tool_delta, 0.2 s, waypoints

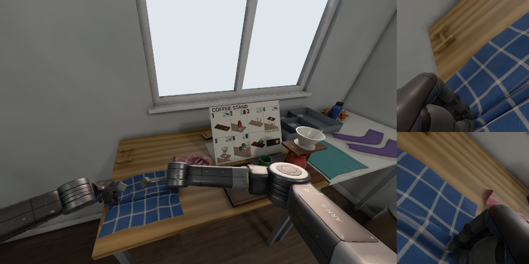R -100 553 400, 0 100 0, -27 0 96, 0, tips 16 42 124, 26 48 125, 4 48 126, -12 47 122, -28 48 109. L -329 554 337, 0 100 0, 26 0 -96, 0, tips 16 -38 125, 22 -50 125, 4 -46 125, -12 -47 121, -28 -49 110. Base. Camera 1353, 1 55 83, 100 -1 0

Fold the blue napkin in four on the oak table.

R500508471500500500501t503528486i493488494m501490495r500500500l500501500 L500493470500500500500t502470486i496518492m501506496r500500500l500500500 B500500500
